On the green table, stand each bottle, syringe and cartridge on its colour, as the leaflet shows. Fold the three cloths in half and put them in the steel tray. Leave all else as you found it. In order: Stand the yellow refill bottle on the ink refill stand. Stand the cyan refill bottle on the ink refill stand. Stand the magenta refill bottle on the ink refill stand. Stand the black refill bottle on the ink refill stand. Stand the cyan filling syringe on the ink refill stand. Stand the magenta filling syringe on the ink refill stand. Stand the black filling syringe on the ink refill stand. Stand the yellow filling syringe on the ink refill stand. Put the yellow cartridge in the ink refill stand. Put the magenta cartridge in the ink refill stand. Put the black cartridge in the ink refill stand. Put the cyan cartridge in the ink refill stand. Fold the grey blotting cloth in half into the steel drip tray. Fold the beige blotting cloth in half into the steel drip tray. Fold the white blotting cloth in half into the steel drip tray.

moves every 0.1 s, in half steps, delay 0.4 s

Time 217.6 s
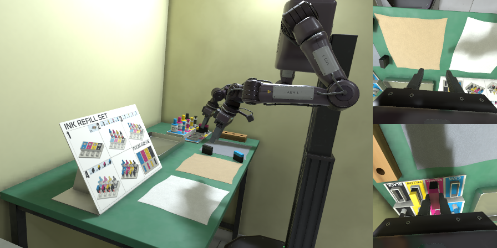C514 R532610658472595511462500408019e634539636 L537587527468594513461500408055e633525482

R502508500
R502504500
hold
hold
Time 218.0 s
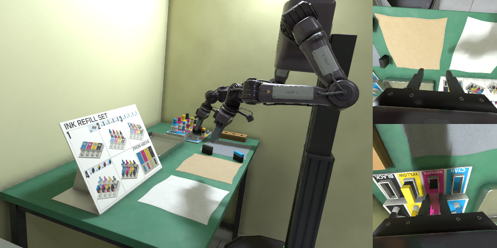C514 R526614661471595511464499407019e628538638 L537587527468594513461500408055e633525482

hold
R502498500
hold
hold
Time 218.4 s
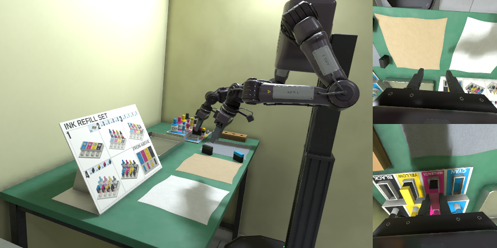C514 R526614661471595511464500407019e627538638 L537587527468594513461500408055e633525482

R502500500
R502502500
R500506500
R500508500
R502510500
R502510500
R502510500
